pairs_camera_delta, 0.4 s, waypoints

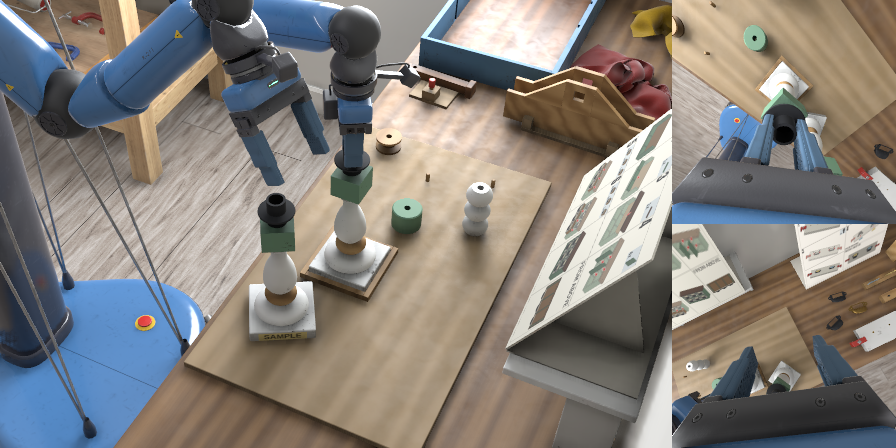R -52 -82 1240, 38 86 34, -68 51 -53, 74. L 26 -115 1527, 0 71 70, 8 70 -71, 29. Base. Camera 1267, 1 -71 -70

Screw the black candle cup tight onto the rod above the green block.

R: position x=+0 y=+0 z=+0 | L: position x=+0 y=+0 z=-1 rotation rx=+0.0 ry=+0.2 rz=+0.2 grip=+12 | base forward=+0 left=+0 turn_left=+0.0
